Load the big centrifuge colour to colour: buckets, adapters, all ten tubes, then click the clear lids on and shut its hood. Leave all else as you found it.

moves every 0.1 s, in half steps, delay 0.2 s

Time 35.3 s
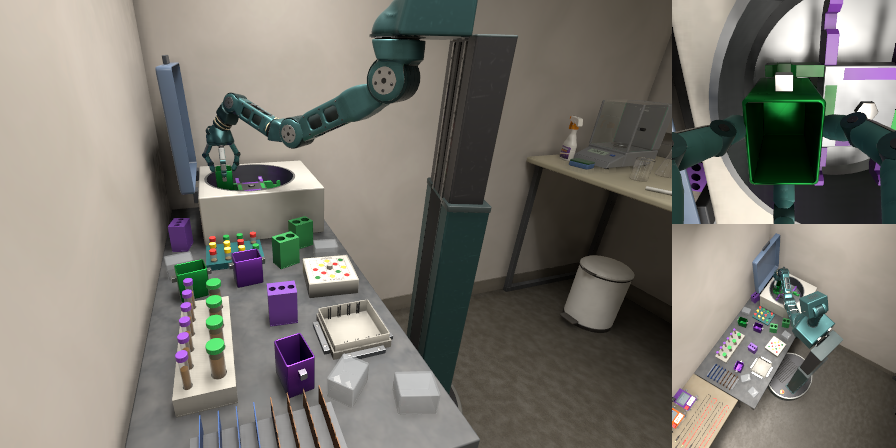C525 R396597568499600501598501479061t500460652i535520652m468518652e468553529

R502538499i486484494m509493497
R500534500i486484494m509493497
R500528500i486484494m509493497
R499522498i486484494m509493497
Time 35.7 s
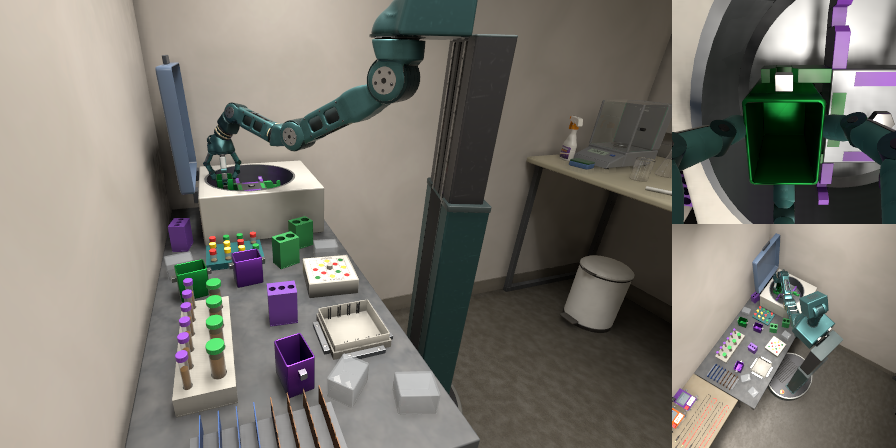C525 R396605568500600501598501480061t500460652i535520652m468518652e469555528

R500516500i486484494m509493497
R502514499i486484494m508493497
R500510500i486484494m508494497
R499508498i486484494m508493497
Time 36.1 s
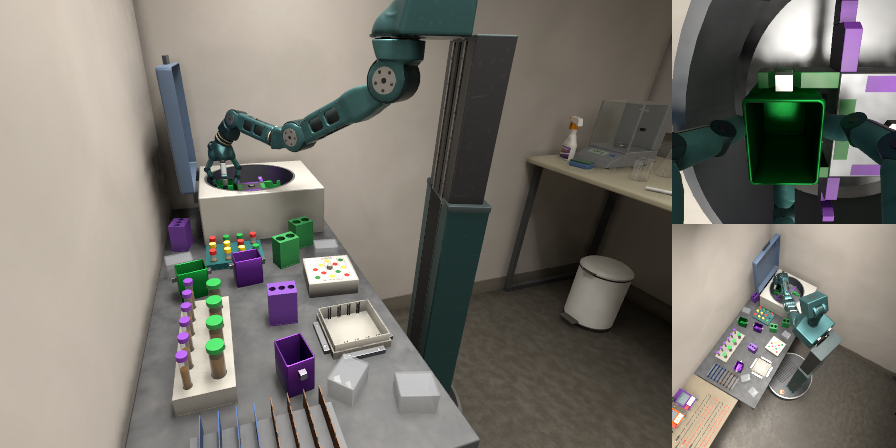C525 R396610568499600501598501479061t500460652i534520652m468518652e469556528

R499504498i486484495m508493498
Ri488484495m508493498
Rt501514496i487484495m508493498
R500502500i487484495m508493498
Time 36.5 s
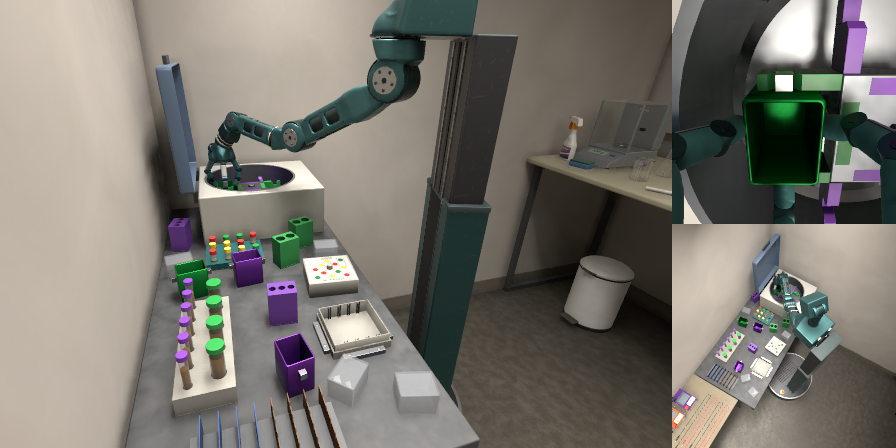C525 R396611568499600502598501480061t500460652i534520652m468519652e469556528

Rt500511497i489490496m506495498
Rt500504499i497496499m502498499
Rt500499500i501500500m499500500
Rt500499500m499501500
R500502500t500498500i501501500m498501500
Rt500498500i502501500m498501500
Rt500495500i504502500m494503500
R500500500i504502500m494503500
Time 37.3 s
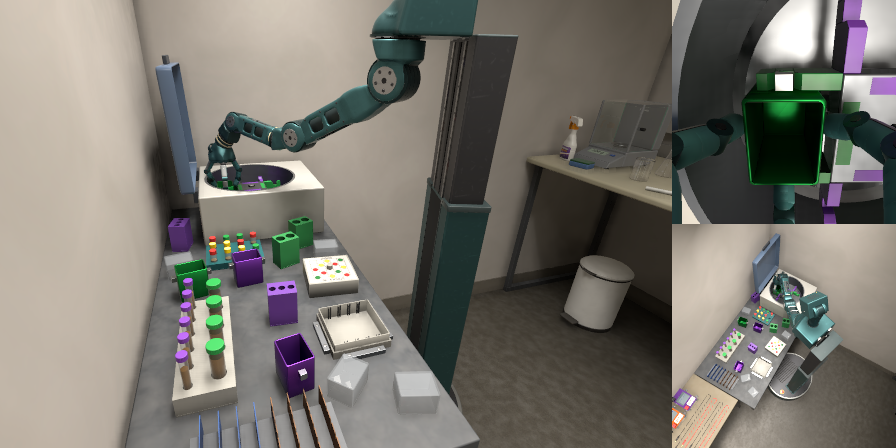C525 R396612568499600502598501479066t500457652i537521652m466520652e469556528

Rt500498500i502501500
hold
R500498500
R500488500
